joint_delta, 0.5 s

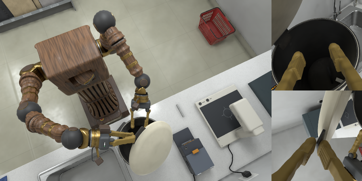R joints 123 5 91 44 139 48 95, 602 115 1475, 38 87 -31, -58 -3 -82, 5. L joints 170 -6 -9 110 88 -36 80, 557 176 1317, 76 -42 -49, -49 -87 0, 45. Torso joints 461. Camera 641 109 2177, -27 14 -95, 43 90 1

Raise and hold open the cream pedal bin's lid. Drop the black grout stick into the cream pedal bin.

R456705467909394271501495 L532380252591453176450500
